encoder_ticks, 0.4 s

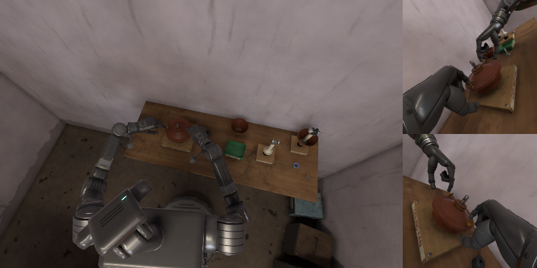R joints 13 15 -23 106 32 -44 -12, 503 -46 916, 41 30 -86, 69 51 51, 31, tips 15 15 124, 15 78 125, 6 43 74, -10 40 66, -21 39 60. L joints 28 29 -22 82 93 -59 -64, 523 130 915, 21 -48 -85, -35 78 -52, 30, tips 15 -16 124, 15 -78 126, 6 -43 74, -10 -40 66, -21 -39 60. Torso joints 362. Base. Camera 17 -142 1988, 42 3 -91, 6 -100 -1
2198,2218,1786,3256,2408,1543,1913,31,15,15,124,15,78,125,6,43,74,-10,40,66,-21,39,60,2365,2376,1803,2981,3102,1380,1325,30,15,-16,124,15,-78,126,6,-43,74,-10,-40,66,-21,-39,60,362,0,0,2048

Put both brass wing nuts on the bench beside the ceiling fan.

2339,2220,1754,3216,2441,1337,1936,17,15,25,123,15,66,125,6,44,74,-10,40,65,-21,40,60,2436,2389,1725,3046,2926,1391,1576,13,15,-27,124,15,-65,126,7,-43,74,-10,-41,66,-21,-40,60,362,0,0,2048
